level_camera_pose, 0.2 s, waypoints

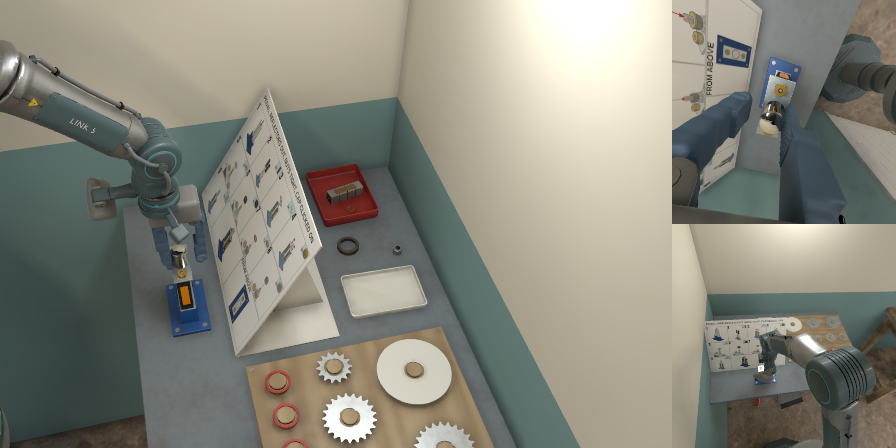R -246 995 833, 0 100 0, -96 0 -27, 40. Base. Camera 1145, 3 73 68, 100 -4 0
R439749458500600500404500473040 B500500500

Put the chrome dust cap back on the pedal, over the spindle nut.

R439747458
